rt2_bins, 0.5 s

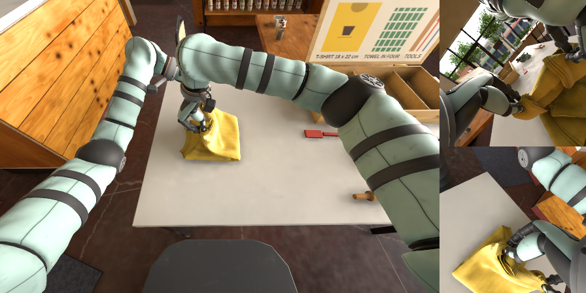R 476 53 902, 0 -43 -90, 1 90 -43, 0, tips 13 35 102, 17 47 105, 3 47 104. L 606 49 902, 0 -34 -94, 0 94 -34, 1, tips 12 -27 106, 21 -41 105, 4 -41 107. Base. Head 0 46. Camera 181 0 1280, 53 0 -85, 0 -100 0

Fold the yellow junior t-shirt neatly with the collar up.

0 128 145 103 97 129 128 255 128 128 128 128 128 128 128 128 128 128 145 103 102 129 128 255 128 128 128 128 128 128 128 128 128 128 128 128 128 128
